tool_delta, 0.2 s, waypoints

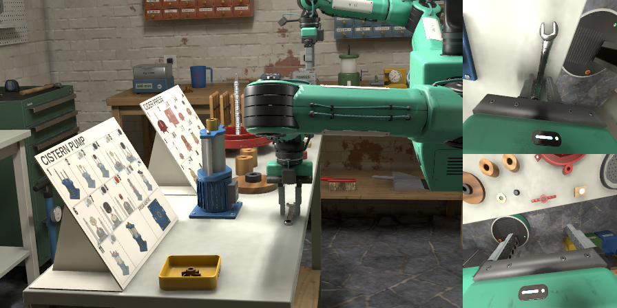R 249 200 2112, 0 100 0, 18 0 98, 110. L 127 504 1532, -1 100 -3, 99 1 -15, 26. Base. Camera 521, -1 23 97, 100 4 0

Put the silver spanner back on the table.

R500500500500500500500 L472540402500499500537 B501500500
